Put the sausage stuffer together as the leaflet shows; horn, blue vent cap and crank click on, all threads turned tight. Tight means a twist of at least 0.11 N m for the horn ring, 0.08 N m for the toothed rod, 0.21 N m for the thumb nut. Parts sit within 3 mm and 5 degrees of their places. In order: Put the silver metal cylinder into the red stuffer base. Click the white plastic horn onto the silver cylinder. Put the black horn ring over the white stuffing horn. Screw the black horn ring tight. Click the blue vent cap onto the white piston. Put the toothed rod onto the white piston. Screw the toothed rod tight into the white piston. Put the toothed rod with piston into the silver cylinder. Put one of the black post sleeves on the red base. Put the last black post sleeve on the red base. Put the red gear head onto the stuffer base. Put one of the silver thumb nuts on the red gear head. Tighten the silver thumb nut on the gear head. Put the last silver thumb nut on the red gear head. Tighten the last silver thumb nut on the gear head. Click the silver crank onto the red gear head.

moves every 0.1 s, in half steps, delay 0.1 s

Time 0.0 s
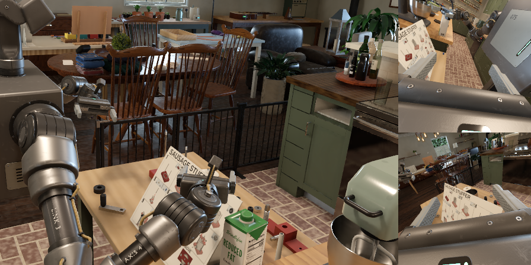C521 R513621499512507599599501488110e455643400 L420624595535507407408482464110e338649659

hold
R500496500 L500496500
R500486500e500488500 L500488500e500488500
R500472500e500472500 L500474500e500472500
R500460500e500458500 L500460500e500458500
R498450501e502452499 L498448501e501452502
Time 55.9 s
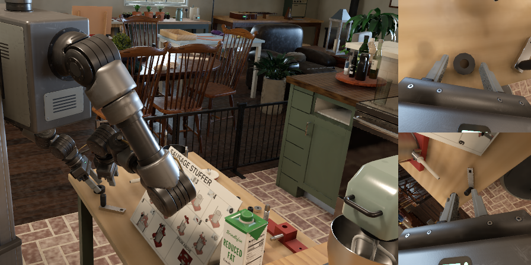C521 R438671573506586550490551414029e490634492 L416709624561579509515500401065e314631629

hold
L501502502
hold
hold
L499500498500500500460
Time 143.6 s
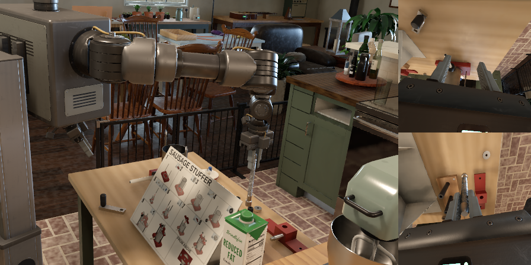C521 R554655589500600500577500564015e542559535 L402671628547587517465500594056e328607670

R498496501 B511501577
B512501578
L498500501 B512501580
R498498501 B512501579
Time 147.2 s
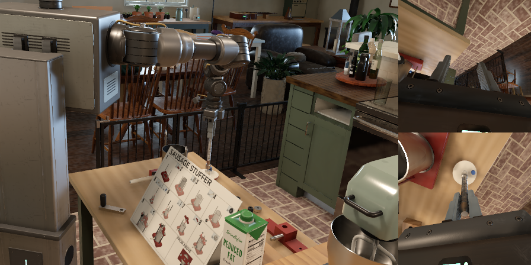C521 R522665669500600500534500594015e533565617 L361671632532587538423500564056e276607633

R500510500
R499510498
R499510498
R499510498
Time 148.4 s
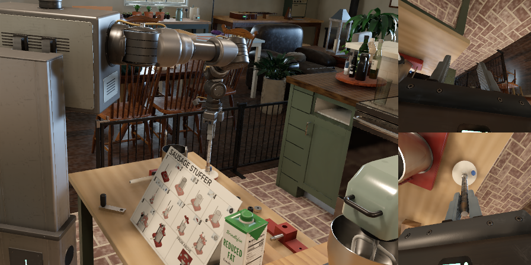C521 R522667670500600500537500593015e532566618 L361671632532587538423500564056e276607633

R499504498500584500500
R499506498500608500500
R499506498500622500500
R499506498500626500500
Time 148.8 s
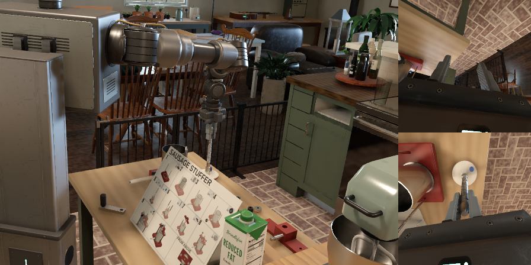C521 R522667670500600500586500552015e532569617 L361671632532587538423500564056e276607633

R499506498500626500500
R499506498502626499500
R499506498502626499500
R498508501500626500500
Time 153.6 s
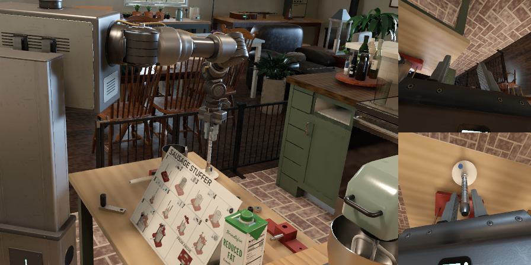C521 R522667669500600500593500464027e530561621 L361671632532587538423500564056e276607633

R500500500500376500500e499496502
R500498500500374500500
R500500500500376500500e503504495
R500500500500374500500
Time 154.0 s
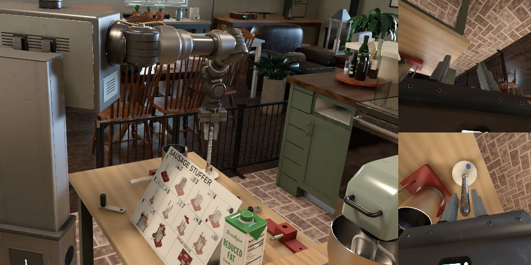C521 R522667670501600500590499544027e530560621 L361671632532587538423500564056e276607633

R500500500500380500500e502504499
R500498500500396500500
R500498500500422500500e502502499
R499500498498456501500
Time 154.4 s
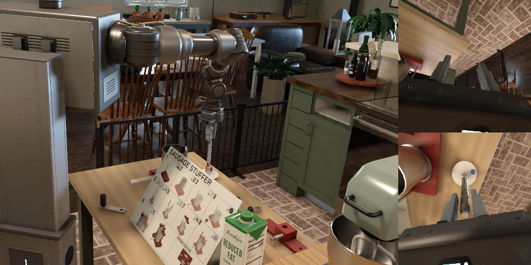C521 R522667669501600500541499591027e530560621 L361671632532587538423500564056e276607633

hold
R500500500500496500500
hold
hold
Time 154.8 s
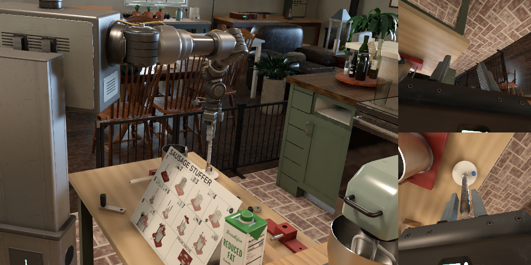C521 R522667670501600500533500594027e530560621 L361671632532587538423500564056e276607633

R500500500500502500473
hold
hold
hold
hold
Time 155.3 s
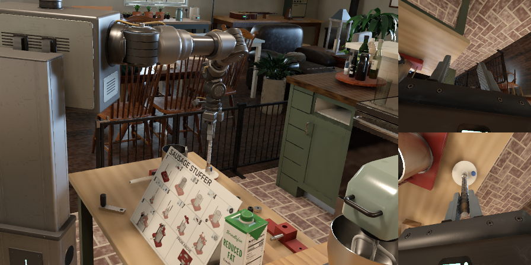C521 R522667670501600500534500594016e530560621 L361671632532587538423500564056e276607633

hold
R500500500500512500500
R500502500500534500500
R499506498500566500500
R499508498500596500500
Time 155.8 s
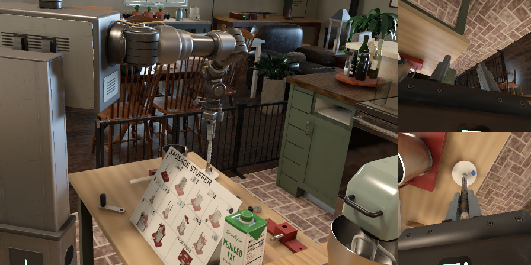C521 R522667670501600500547500588015e530561621 L361671632532587538423500564056e276607633

R499508498500616500500
R500508500501624502500
R500508500500626500500
R500508500502626499500
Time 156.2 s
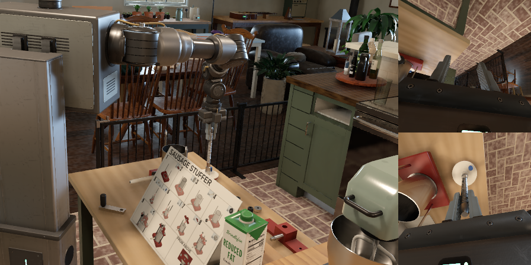C521 R522667670500600500594500533015e531566619 L361671632532587538423500564056e276607633

R499508498502626499500
R499510498502626499500
R500510500502626499500
R500510500500628500500
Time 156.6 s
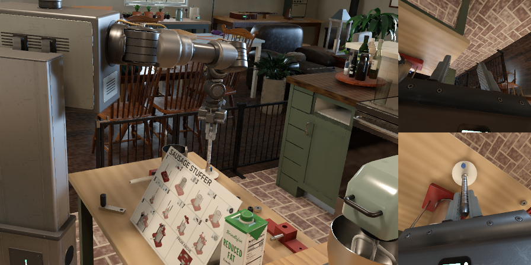C521 R522667669500600500589500453015e532570617 L361671632532587538423500564056e276607633

R500510500500626500500
R500510500502626499500e503520489
R500510500502628499500e501518496
R500510500500626500500
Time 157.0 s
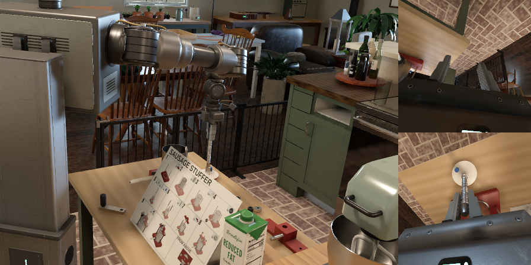C521 R522667669500600500525500403015e532574615 L361671632532586539423500564056e276607633

R500510500500626500500
R500510500500626500500
R500510500500624500500e499514496
R500510500499626498500e498508499
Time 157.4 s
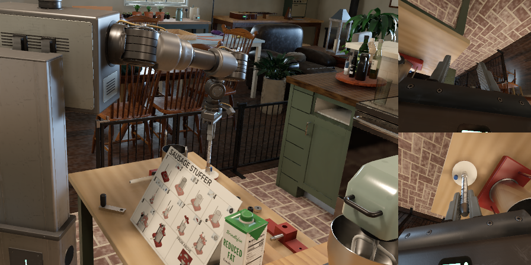C521 R522667669500600500446500416015e532577614 L361671632532586539423500564056e276607633

R498510501499626498500e498504499
R498510501499628498500e498506499
R500510500500628500500e498504501
R500510500500626500500e498504501
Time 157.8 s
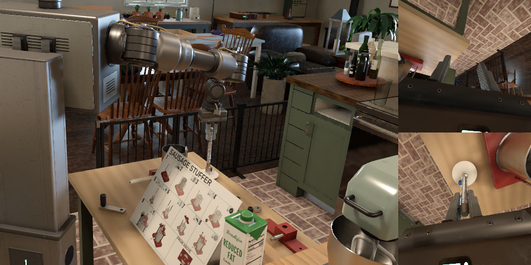C521 R522667669500600500401500484015e532577614 L361671632532586539423500564056e276607633

R500508500500614500500e498506501
R500504500500590500500e501498502
R500504500500560500500
R500502500498530501500
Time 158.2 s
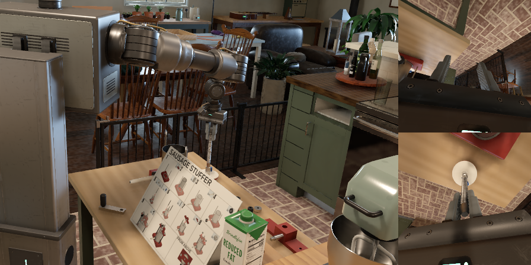C521 R522667669500600500414500550015e533577614 L361671632532587538423500564056e276607633

hold
hold
hold
R500504500500500500512
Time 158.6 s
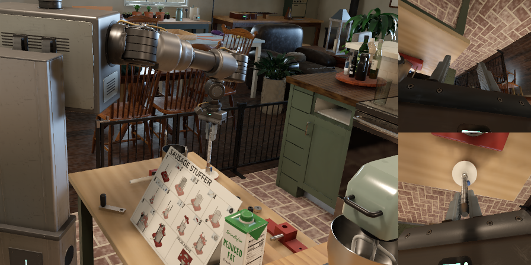C521 R522667669500600500418500557015e533577614 L361671632532587538423500564056e276607633

hold
hold
R500500500
R500498500500488500500
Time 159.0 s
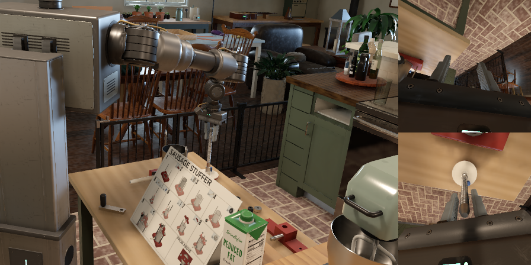C521 R522668669500600500418500557027e532577614 L361671632532587538423500564056e276607633

R500498500500466500500
R500498500500434500500
R500500500500404500500e500480508
R498500501500384500500
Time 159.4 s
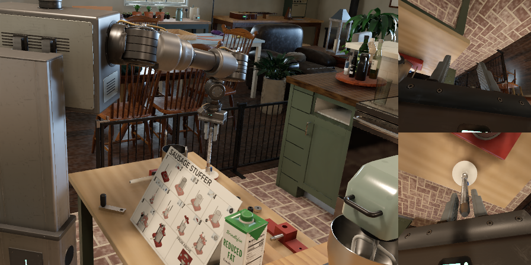C521 R522667670500600500403500522027e533575615 L361671632532587538423500564056e276607633

R499500498500376500500
R498500499498374501500
R500498500500376500500
R500500500500374500500
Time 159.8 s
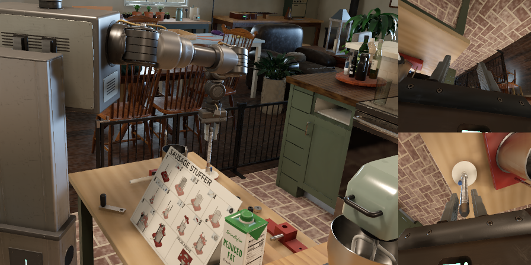C521 R522667670500600500417500444027e532572616 L361671632532587538423500564056e276607633

R502500499500376500500e498474509
R500500500499374498500
R500498500500374500500
R500498500500376500500
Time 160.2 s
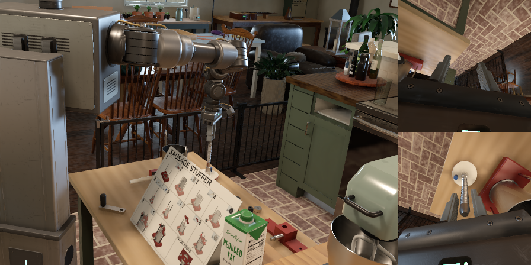C521 R522667670500600500486500401027e532567618 L361671632532587538423500564056e276607633

R499500498500376500500
R500500500500374500500e494474508
R500500500500376500500
R501498502500374500500
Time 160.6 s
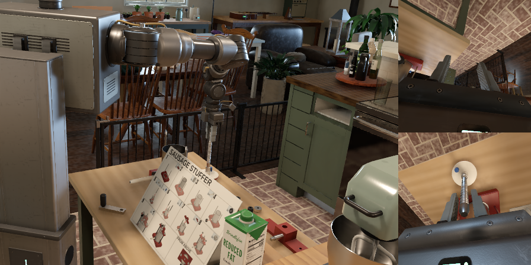C521 R522667669500600500563500422027e531563620 L361671632532587538423500564056e276607633

R500500500500374500500
R499500498500374500500e496486507
R500498500500376500500e499494502
R500500500500374500500
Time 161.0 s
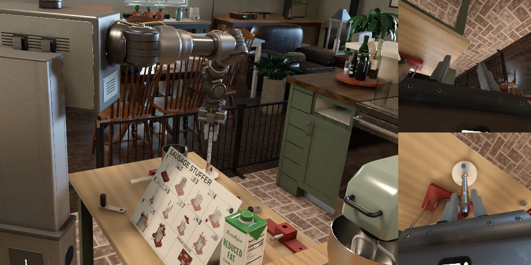C521 R522667669500600500600500494027e530560621 L361671632532587538423500564056e276607633

R500500500500374500500e500500500
R500500500500374500500e503508497
R500498500500376500500
R500500500500388500500e501504498
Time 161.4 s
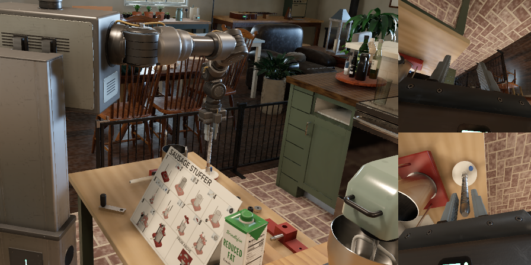C521 R522667670500600500572500570027e530560621 L361671632532587538423500564056e276607633

R499500498500410500500
R499500498500440500500
R500498500500470500500
hold
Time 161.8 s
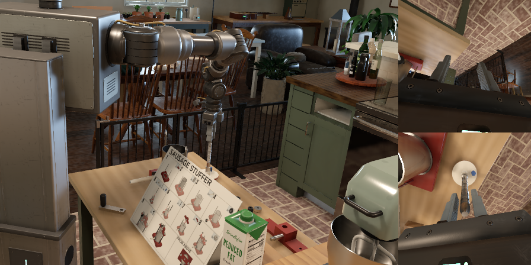C521 R522667669500600500534500594027e530560621 L361671632532587538423500564056e276607633

R500500500
hold
R500500500500500500473
R500500500
hold
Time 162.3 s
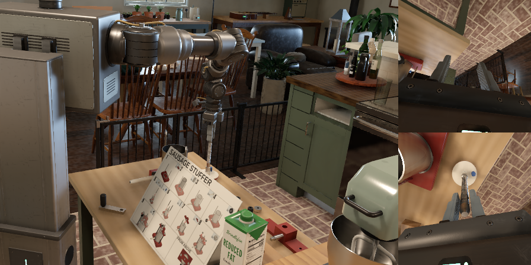C521 R522667669500600500534500594016e530560621 L361671632532587538423500564056e276607633

hold
R500500500500504500500
R500502500500524500500
R500504500500548500500
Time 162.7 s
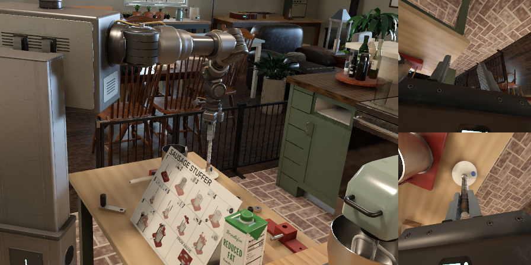C521 R522667670500600500538500592015e530560621 L361671632532587538423500564056e276607633

R500506500500582500500
R500508500500606500500
R500508500500622500500
R499510498500626500500
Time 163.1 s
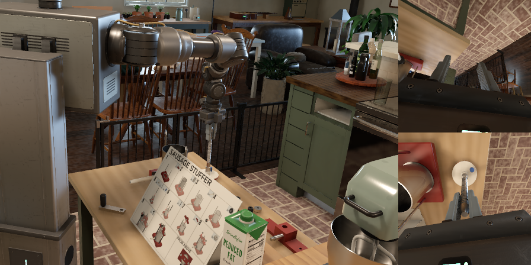C521 R522667670500600500585500552015e531564619 L361671632532586538423500564056e276607633

R499510498500628500500
R499510498500628500500
R499510498500626500500
R499510498500626500500
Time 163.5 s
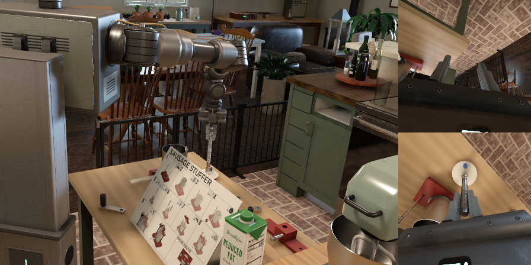C521 R522667670500600500596500473015e532569617 L361671632532587538423500564056e276607633

R500510500500628500500
R500510500500626500500
R500510500500626500500e499520496
R499510498500626500500
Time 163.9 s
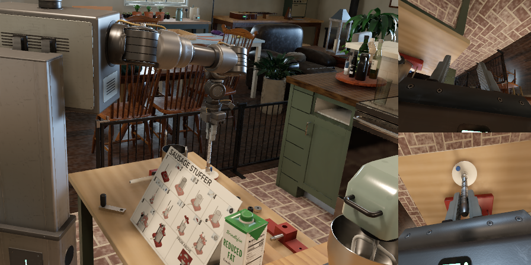C521 R522667669500600500545500411015e532573616 L361671632532586539423500564056e276607633

R500510500500628500500
R500510500500626500500
R500510500500628500500
R498510501500628500500
